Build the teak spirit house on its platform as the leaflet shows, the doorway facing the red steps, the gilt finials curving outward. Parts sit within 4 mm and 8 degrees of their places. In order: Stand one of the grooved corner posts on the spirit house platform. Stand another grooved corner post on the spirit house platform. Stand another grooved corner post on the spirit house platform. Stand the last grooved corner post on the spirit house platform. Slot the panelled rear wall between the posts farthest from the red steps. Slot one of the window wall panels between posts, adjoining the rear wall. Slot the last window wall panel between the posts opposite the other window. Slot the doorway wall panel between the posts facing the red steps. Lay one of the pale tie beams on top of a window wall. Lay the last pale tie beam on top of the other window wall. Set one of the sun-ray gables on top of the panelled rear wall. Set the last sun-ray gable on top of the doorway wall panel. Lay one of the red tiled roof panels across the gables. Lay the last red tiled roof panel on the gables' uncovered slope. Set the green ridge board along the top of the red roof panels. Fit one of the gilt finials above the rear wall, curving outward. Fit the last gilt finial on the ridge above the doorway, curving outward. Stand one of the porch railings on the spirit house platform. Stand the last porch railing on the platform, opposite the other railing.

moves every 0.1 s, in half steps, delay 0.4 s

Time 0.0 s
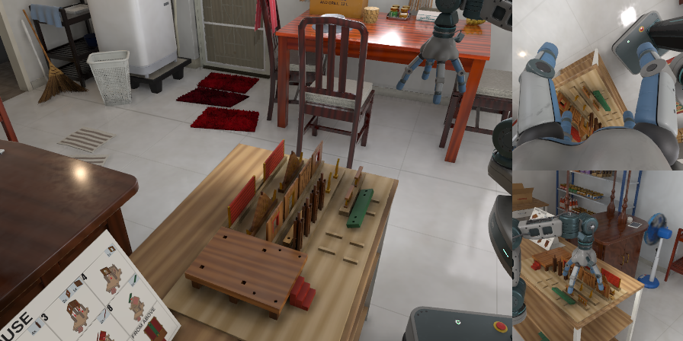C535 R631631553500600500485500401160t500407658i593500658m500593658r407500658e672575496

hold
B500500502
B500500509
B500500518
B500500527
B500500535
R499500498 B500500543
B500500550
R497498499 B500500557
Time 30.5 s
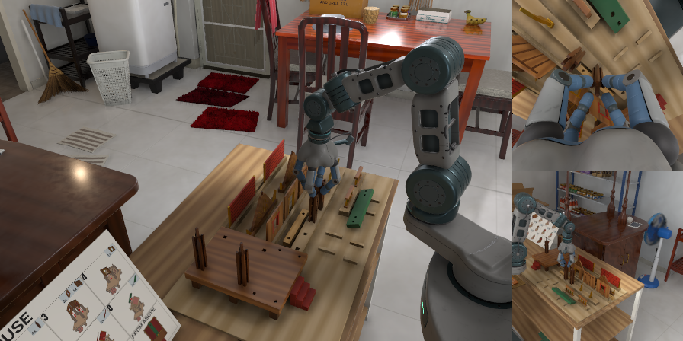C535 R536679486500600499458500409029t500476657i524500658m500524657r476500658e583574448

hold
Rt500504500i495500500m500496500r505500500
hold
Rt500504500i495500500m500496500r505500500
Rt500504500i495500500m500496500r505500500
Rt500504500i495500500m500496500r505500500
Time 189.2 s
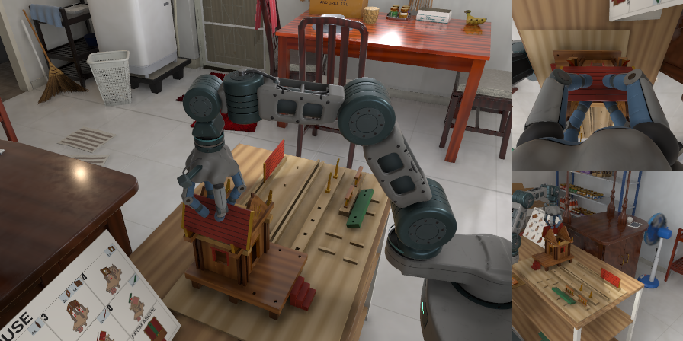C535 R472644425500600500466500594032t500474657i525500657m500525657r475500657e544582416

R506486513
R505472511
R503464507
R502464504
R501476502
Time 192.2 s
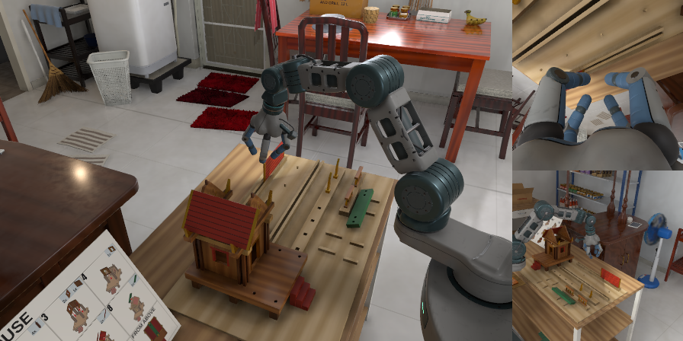C535 R500669522485598515402483508042t500470657i530500657m500530657r470500657e559587461

R518546582511470495500
R514540562509478496500
R504538533505488497500
R498536510
R498522501
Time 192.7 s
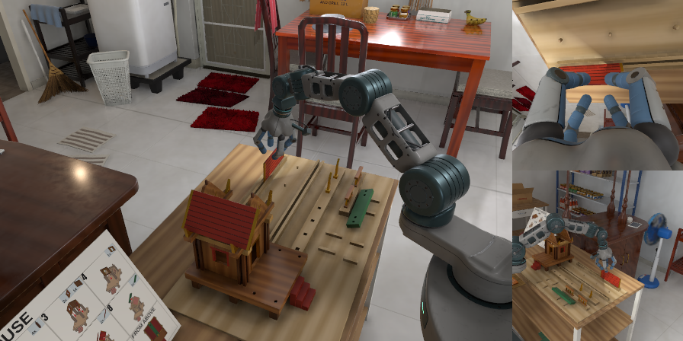C535 R508684550484597521404490473042t500470657i530500657m500530657r470500657e560602479

hold
hold
hold
hold
R499500498
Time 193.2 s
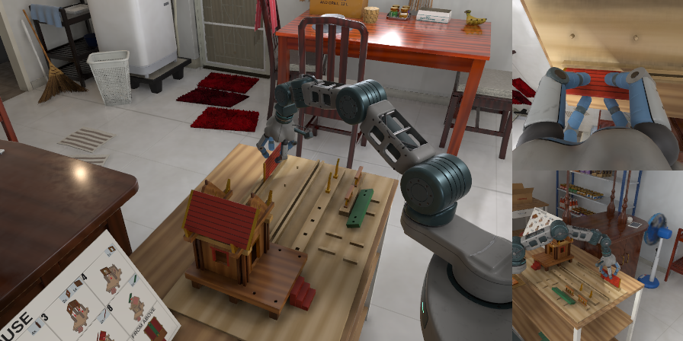C535 R509692556484596522407492465042t500470657i530500657m500530657r470500657e560611485

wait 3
Rt500505500i495500500m500496500r505500500
hold
Rt500505500i495500500r505500500
Rt500505500i495500500m500496501r505500500
Rt500505500i495500500m500496501r505500500
Rt500505500i495500500m500496500r505500500
Rt500505500i495500500m500495500r505500500
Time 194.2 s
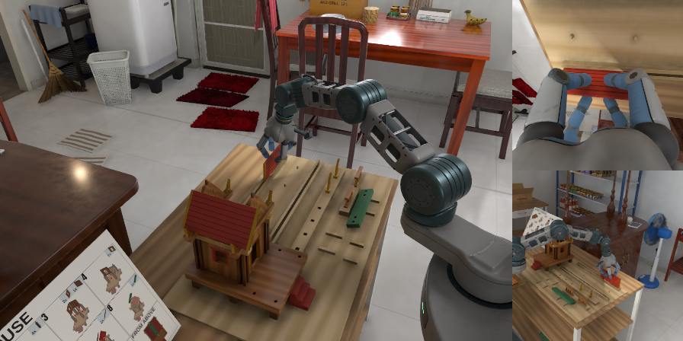C535 R509692556484596522407492465036t500473657i527500657m500528657r473500657e560610485

Rt500505500i495500500m500494500r505500500
Rt500505500i495500500r505500500
Rt500505500i495500500m500495500r505500500
Rt500505500i495500500m500494500r505500500
Rt500500499i497500500m500494500r500500499
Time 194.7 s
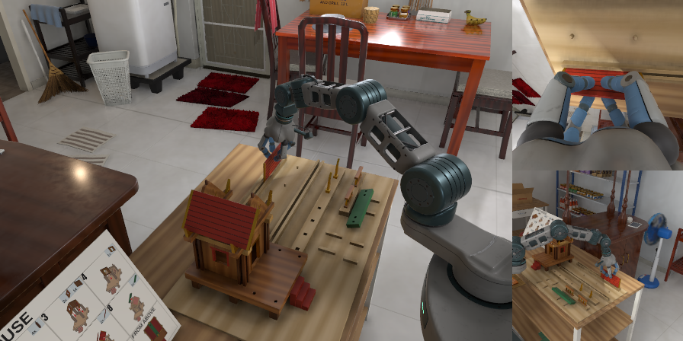C535 R509692556484596522407492465023t500480657i520500657m500523658r480500657e560611485

Rt500502499i498500499m500498499r503500499
Rt500507496i490500495m500491495r511500494
Rt500513494i482500490m500484490r520500490
Rt500515492i477500486m500478486r524500486
R499490498m500479487
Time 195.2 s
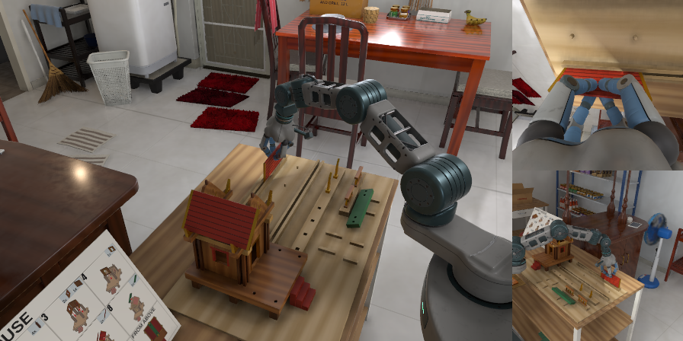C535 R509692556484596522407492465011t500486658i515500658m500516658r484500659e560610485

R499472498i479500487
R497458495500498500500
R495454485502492499500i480500488
R491450462501482497500
R487442433502472495500
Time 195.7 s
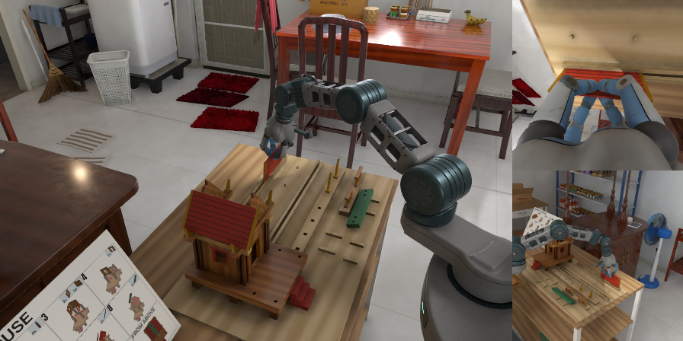C535 R509692556484596522407493465007t500488657i512500657m500514657r486500657e560610485

R482436414503462492500
R478434402502456490500
R479432397502454490500
R480432397502454490500
R478432396501454488500
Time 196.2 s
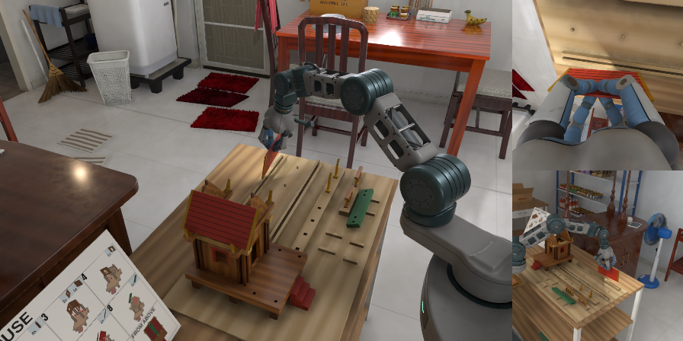C535 R507679548483596522411495454006t500488657i512500657m500514656r487500657e561600478

R479432397499454489500
R476432396499454489500
R479432397499452489500
R476432396499452489500
R477432398498454492500
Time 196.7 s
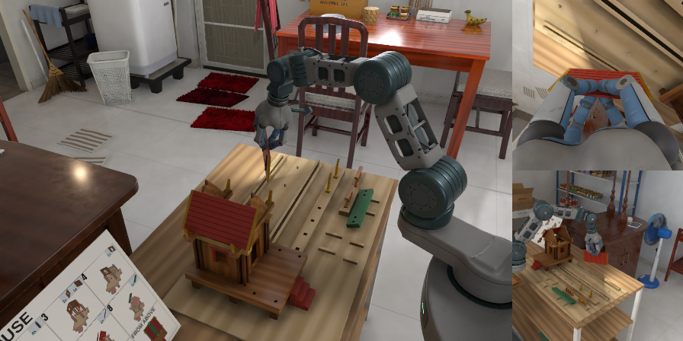C535 R501661521483597518438503422006t500488657i512500657m500513656r487500657e563585460

R476430396498454492500
R477432398500454491500
R474444393501454493500
R473464387501452493500
R478490391502454495500
